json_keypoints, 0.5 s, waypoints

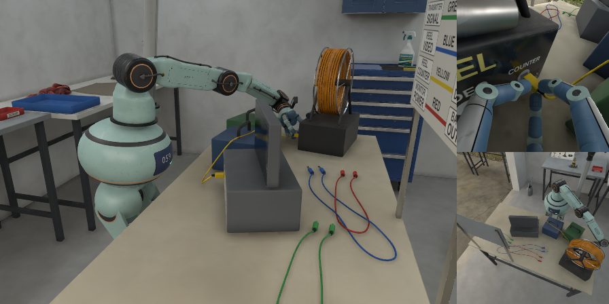R 507 346 51, 43 -84 -35, -90 -35 -27, 13, tips 0 -11 144, 11 11 147, -12 12 147. Base. Camera 629 -1129 493, -25 90 -34, 96 27 0
{"arm": {"points": [455.9, 446.7, 93.2, 521.6, 352.1, 55.7, 492.4, 340.8, 47.0], "thumb": [0.0, -11.0, 144.0], "index": [10.7, 10.7, 146.9], "middle": [-11.8, 11.6, 146.9]}, "base": [0.0, 0.0, 0.000]}

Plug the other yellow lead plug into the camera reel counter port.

{"arm": {"points": [464.2, 445.9, 93.2, 525.2, 349.8, 54.1, 507.4, 342.7, 48.6], "thumb": [0.0, -10.6, 144.5], "index": [3.6, 1.7, 142.3], "middle": [-5.6, 3.4, 143.1]}, "base": [0.1, 0.0, 0.000]}
